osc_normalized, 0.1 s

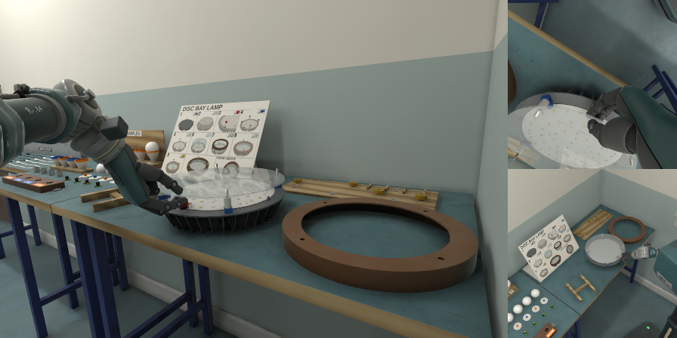R 492 -37 110, 96 19 -22, -21 -3 -98, 2, tips 17 62 118, 23 78 126, 6 79 125, -10 43 56, -22 41 51. Base. Camera 269 -568 249, 60 78 -21, 79 -62 -5

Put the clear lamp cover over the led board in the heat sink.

[-0.051, -0.019, 0.011, 0.000, 0.000, 0.000, 0.43, -0.006, -0.078, 0.018, 0.000, 0.042, 0.000, 0.000, 0.048, 0.000, 0.000, -0.013, 0.013, 0.000, 0.000, 0.019, 0.000, 0.000, 0.000]
